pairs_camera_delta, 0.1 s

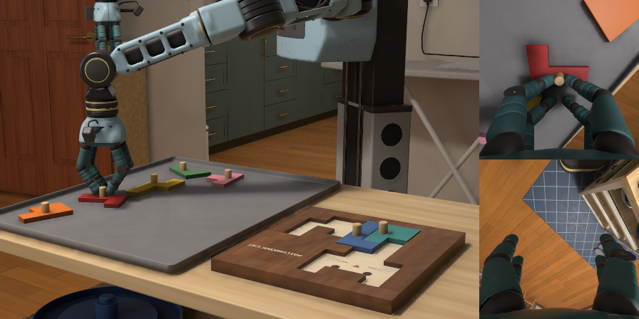R -331 -263 1835, 0 97 24, 27 23 -93, 112, tips 19 -66 131, 19 66 131, -19 66 131, -19 -66 131. L -253 48 1377, 1 97 23, -99 -3 15, 11, tips 19 14 131, 19 -14 131, -19 -11 131, -19 12 131. Base. Camera 1188, -1 -97 -23

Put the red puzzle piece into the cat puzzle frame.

R: position x=+0 y=+0 z=+0 index index_x=+0 index_y=+0 index_z=+0 middle middle_x=+0 middle_y=+0 middle_z=+0 ring ring_x=+0 ring_y=+0 ring_z=+0 | L: position x=+0 y=+0 z=+0 grip=-11 thumb thumb_x=+0 thumb_y=-11 thumb_z=-6 index index_x=+0 index_y=+18 index_z=-9 middle middle_x=+0 middle_y=+17 middle_z=-9 ring ring_x=+0 ring_y=-17 ring_z=-9 | base forward=+0 left=+0 turn_left=+0.0
